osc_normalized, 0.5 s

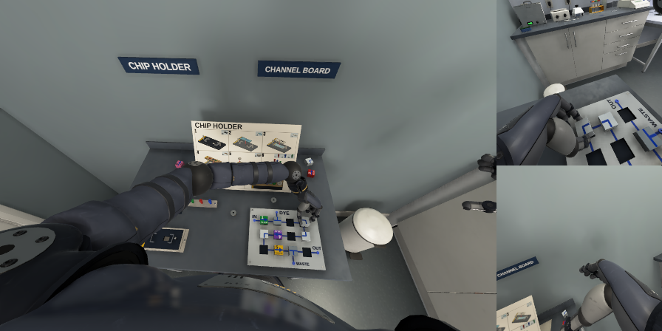R 377 -393 411, 51 72 -47, 86 -47 22, 96, tips 15 -12 123, 21 106 124, 4 106 125, -13 107 122, -28 104 102. L 379 -159 35, -46 4 -89, -15 98 12, 14, tips 16 -26 124, 16 -65 126, 7 -45 63, -10 -43 56, -22 -42 51. Base. Head 12 54. Camera 121 15 699, 57 12 -81, 21 -98 0

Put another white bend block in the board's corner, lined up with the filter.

[0.000, 0.000, 0.000, 0.000, 0.000, 0.000, -1.00, 0.000, 0.000, 0.000, 0.000, 0.000, 0.000, 0.000, 0.000, 0.000, 0.000, 0.000, 0.000, 0.000, 0.000, 0.000, -0.033, 0.024, -0.043, -0.149, -0.192, -0.003, 0.99, -0.007, 0.068, 0.025, -0.013, -0.064, 0.026, 0.000, 0.000, 0.000, 0.000, 0.000, 0.000, 0.000, 0.000, 0.000, 0.000, 0.000, 0.000, 0.000, 0.000]
